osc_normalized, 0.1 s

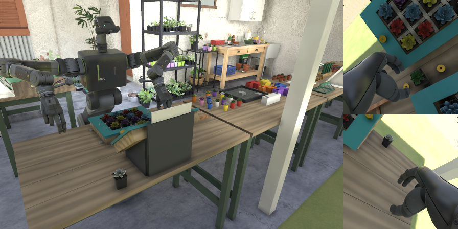R 550 -420 163, 0 0 -100, 100 0 0, 57, tips 15 11 125, 24 82 125, 6 83 126, -10 40 66, -21 39 60. L 592 99 130, -3 -1 -100, -100 1 3, 44, tips 15 -17 124, 24 -77 125, 7 -76 125, -10 -41 65, -22 -39 59. Base. Camera 1520 -559 627, -72 56 -41, 61 80 3

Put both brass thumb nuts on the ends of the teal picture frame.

[0.000, 0.000, 0.000, 0.000, 0.000, 0.000, -0.19, 0.000, 0.000, 0.000, 0.000, 0.000, 0.000, 0.000, 0.000, 0.000, 0.000, 0.000, 0.000, 0.000, 0.000, 0.000, 0.029, 0.091, -0.071, 0.002, -0.011, -0.001, 0.07, 0.000, 0.000, 0.000, 0.000, 0.000, 0.000, 0.000, 0.000, 0.000, 0.000, 0.000, 0.000, 0.000, 0.000, 0.000, 0.000, 0.000, 0.000]
